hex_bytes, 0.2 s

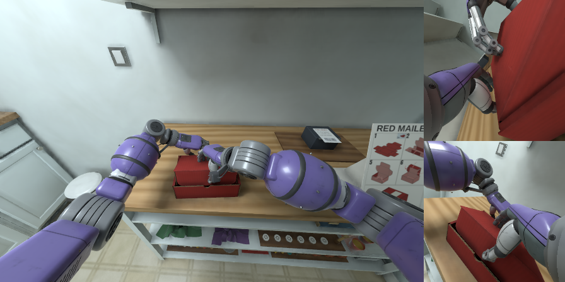R -22 386 321, -27 96 12, -41 -22 88, 71, tips 16 3 124, 21 88 125, 4 89 125, -13 84 121. L -50 442 445, 30 92 26, -95 30 3, 36, tips 15 -21 124, 21 -72 125, 4 -73 125, -13 -73 122. Base. Head -3 39. Camera 501, 0 63 78, 100 0 0

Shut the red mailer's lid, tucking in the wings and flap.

83678D81F9077F38596218008008008008008008008008008008008008008008008008008009EF8008008007FD7F2800800800800800800800800800800800800
